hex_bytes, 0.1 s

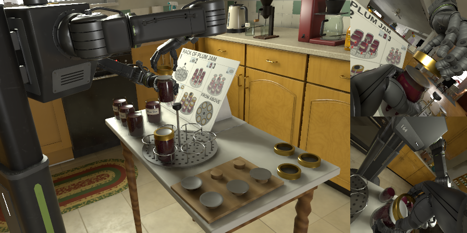R -57 278 1136, -12 99 11, -98 -10 -17, 60, tips 12 4 105, 18 76 105, 4 78 105, -10 74 103, -24 73 91. L -57 355 1129, 16 18 -97, -99 3 -16, 53, tips 12 -4 104, 17 -69 105, 4 -70 105, -11 -73 102, -23 -74 91. Base. Camera 532, -3 39 92, 100 7 0

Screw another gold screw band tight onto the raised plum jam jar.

7FB7FE7FE800800800706800800800800800800800800800800800800800800800800800800800800800867800800800800800800800800800800800800800800800800800800
